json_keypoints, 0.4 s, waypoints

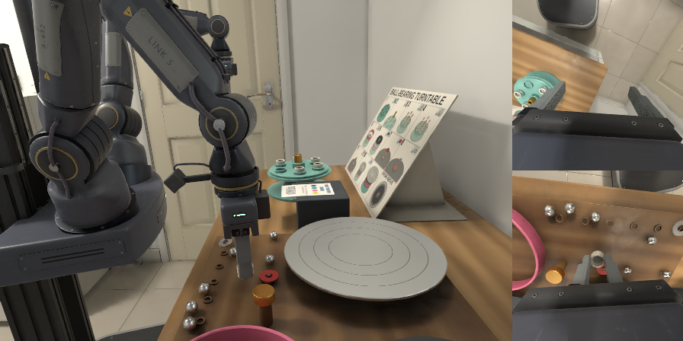R 331 -403 54, 0 0 -100, 11 99 0, 24. L 402 262 267, 0 0 -100, 0 100 0, 110. Base. Camera 282 -843 329, 17 95 -28, 98 -20 -8
{"right": {"points": [330.9, -403.1, 174.3, 328.5, -425.1, 54.3, 333.3, -381.0, 54.3]}, "left": {"points": [401.9, 262.2, 386.9, 401.6, 327.4, 267.0, 401.6, 197.4, 266.8]}, "base": [0.0, 0.0, 0.000]}

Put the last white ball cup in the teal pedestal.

{"right": {"points": [386.7, -273.4, 218.5, 385.4, -283.3, 98.5, 387.6, -262.9, 98.5]}, "left": {"points": [402.0, 262.8, 386.8, 401.8, 327.8, 266.7, 401.8, 197.8, 266.8]}, "base": [-0.1, -0.1, 0.000]}
